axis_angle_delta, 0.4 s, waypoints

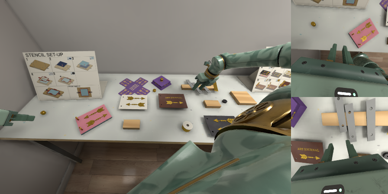R 354 -614 74, 23 2 -97, -38 -92 -10, 40. L 583 222 170, 34 -33 -88, -70 -71 0, 19. Base. Head -34 47. Camera 127 -45 537, 56 -38 -73, -57 -83 0

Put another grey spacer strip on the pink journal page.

right position: -1.8 -4.1 -0.6; rotation: -0.95 0.12 -0.30 5.8; gripper: 3.7
left position: 0.0 0.0 0.0
base: 0.0 0.0 0.0
